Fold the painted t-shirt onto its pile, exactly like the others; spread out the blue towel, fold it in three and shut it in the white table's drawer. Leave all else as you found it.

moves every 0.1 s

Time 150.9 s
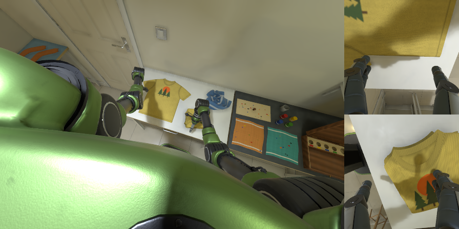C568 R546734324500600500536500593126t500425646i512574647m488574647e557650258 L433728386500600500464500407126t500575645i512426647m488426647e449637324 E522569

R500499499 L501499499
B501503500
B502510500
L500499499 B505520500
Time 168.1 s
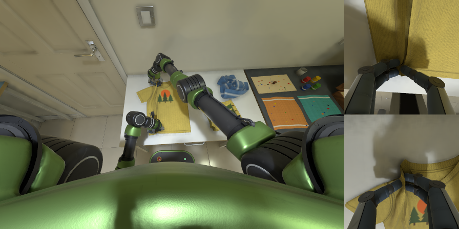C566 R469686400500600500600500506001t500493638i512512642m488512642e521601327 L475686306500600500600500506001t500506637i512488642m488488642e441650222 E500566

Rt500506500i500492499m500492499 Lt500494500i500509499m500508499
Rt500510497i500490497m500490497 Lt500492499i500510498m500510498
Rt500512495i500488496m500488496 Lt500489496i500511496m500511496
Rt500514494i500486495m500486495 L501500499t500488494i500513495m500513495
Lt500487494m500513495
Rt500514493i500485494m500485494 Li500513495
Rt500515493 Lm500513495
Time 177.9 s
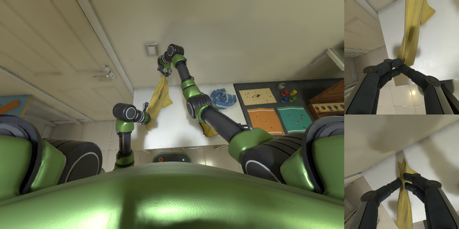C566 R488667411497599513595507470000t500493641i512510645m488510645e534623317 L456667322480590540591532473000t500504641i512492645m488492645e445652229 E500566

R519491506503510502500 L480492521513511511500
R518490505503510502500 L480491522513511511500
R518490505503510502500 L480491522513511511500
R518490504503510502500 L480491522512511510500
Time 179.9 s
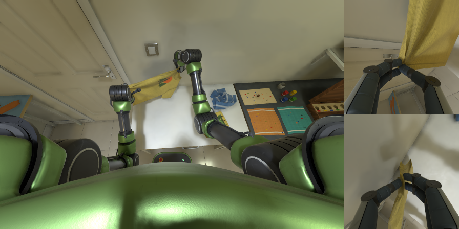C566 R512651409494594532563529428000t500493641i512510645m488510645e545638301 L428652366465548581525588459000t500504641i512493645m488492645e447654254 E500566

R506490493503508503500 L490491528503508509500
R505490493504507503500 L490491527503509504500
R504491493504506503500 L490491527502510502500
R504492493504506503500 L490491526502511501500
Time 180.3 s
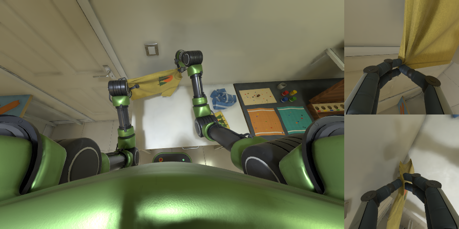C566 R514649407493593536556534424000t500493641i512510645m488510645e545641298 L424649375469543585515590460000t500504641i512493645m488492645e446654261 E500566

R503492494504506503500 L492491525502510501500
R503493495504505502500 L493493522502509501500
R502494495503504502500 L495493519501508501500
R501495496502503502500 L497495514501506500500
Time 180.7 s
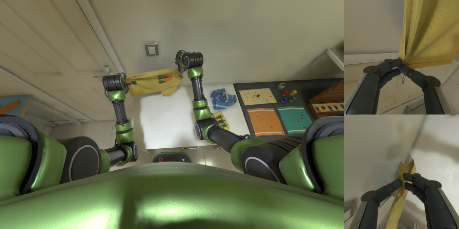C566 R514647406493591541551538423000t500493641i512510645m488510645e546642295 L422647383478541588509591460000t500504641i512493645m488492645e444653268 E500566

L498496509501504500500
hold
hold
hold
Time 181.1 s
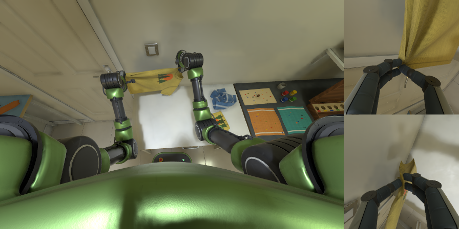C566 R514646406492591541549540422000t500493641i512510645m488510645e546643295 L422646386481541589508591460000t500504641i512493645m488492645e443652270 E500566

hold
hold
hold
hold
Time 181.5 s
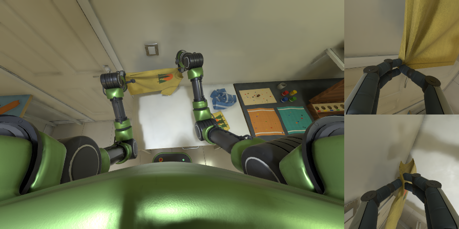C566 R514646406492591541549540422000t500493641i512510645m488510645e546643295 L422646386481541589508591460000t500504641i512493645m488492645e443652270 E500566

hold
hold
hold
hold
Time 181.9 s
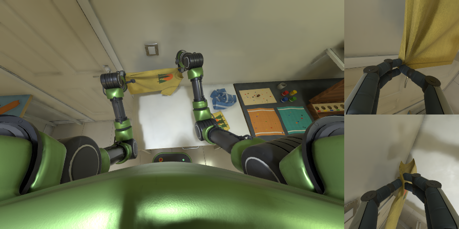C566 R514646406492591541549540422000t500493641i512510645m488510645e546643295 L422646386481541589508591460000t500504641i512493645m488492645e443652270 E500566

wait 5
R501499498 L501500499
R501501497 L501501498499500500500
R502503496 L501503496
R502506494 L501506494498500499500
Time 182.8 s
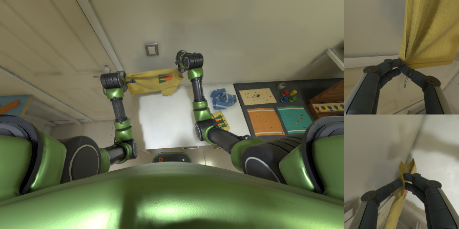C566 R514646405492591541549540422000t500493641i512510645m488510645e546643294 L422647386481541589508591460000t500504641i512493645m488492645e443652270 E500566

R502509492 L502509491498500499500
R502512489 L502511489497500499500
R503514487 L503513487497500500500
R504516485 L503515485497500500500
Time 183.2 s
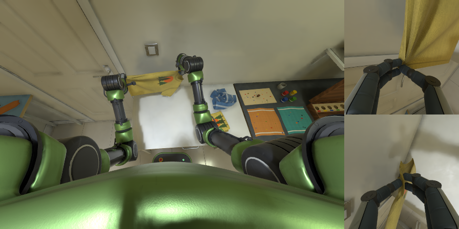C566 R515650403492591541549540422000t500493641i512510645m488510645e547645291 L422650383481544588509590457000t500504641i512493645m488492645e444653267 E500566

R504517483501501500500 L504517483496500500500
R504518481 L504518482496500499500
R504520479 L505519479496500499500t500484491
R505521477 L505520477496500499500
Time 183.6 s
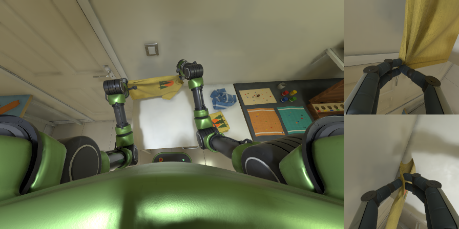C566 R516656398493590542548540422000t500493641i512510645m488510645e548648284 L423656378481548586510588453000t500504641i512493645m488492645e445654262 E500566

R506522475 L505521475496500499500
R506522473500501501500 L506522474495500499500
R506523471 L506523472495500499500
R507524470 L506523471495500499500
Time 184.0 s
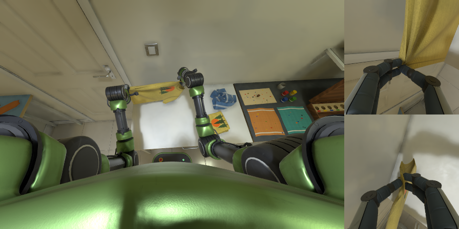C566 R518663390492590542548540422000t500493641i512510645m488510645e551651275 L425663370482552584511585449000t500504641i512493645m488492645e446654255 E500566

R507524469 L506524469496500499500
R507525469499501500500 L507524468496500499500
R507525468 L507525467496500499500
R507526467 L507525468495500499500
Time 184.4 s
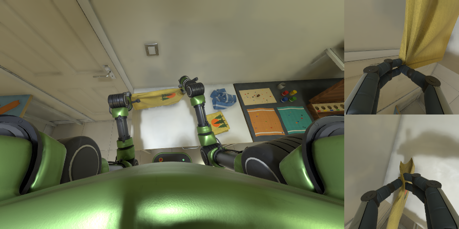C566 R519670382492590542547540421000t500493641i512510645m488510645e553654264 L427670362482555581511583446000t500504641i512493645m488492645e447654245 E500566

R507526467 L506525468495500499500
R507526467 L506525468495500499500
R507526468 L507525468496500499500
R507526468500501501500 L507526468496500499500
